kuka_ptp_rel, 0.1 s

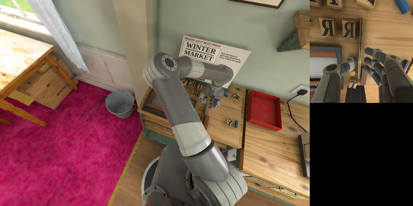R joints -53 69 -68 112 54 68 22, 560 -6 85, 0 -10 -100, 0 -100 10, 14, tips 0 -20 176, 30 17 178, 0 18 178, -30 18 178. Torso joints 886. Base. Camera 2 180 878, 46 17 -87, 35 -94 0

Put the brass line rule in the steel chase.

PTP_REL {A1 0.36, A2 0.76, A3 0.84, A4 -0.18, A5 1.19, A6 -0.67, A7 -0.12}
GRIP(14.6)
